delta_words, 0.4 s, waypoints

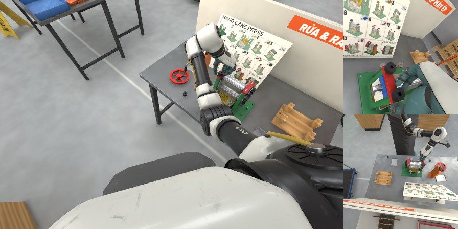R 241 522 527, 0 100 0, 100 0 5, 33, tips 14 23 124, 24 72 125, 6 72 125, -10 42 59, -22 40 54. Base. Camera 733, 0 87 48, 100 0 0

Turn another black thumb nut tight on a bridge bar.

R right 0 ccw 27 close 1t500500500i500500500m501499501r500499504l501499504 B500500500
